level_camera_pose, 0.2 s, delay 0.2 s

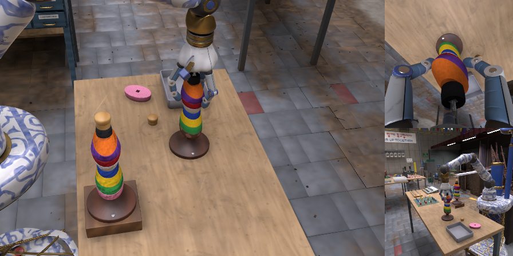R 42 636 832, -1 100 0, -64 -1 77, 60, tips 0 -37 148, 33 20 148, -33 19 148. Base. Camera 1610, 4 67 74, 100 -6 0
R511659458499600500436499577060t500500500i500500500m500500500 B500500500

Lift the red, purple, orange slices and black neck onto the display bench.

R511658458499600500436499577044t500509496i488492495m512493495
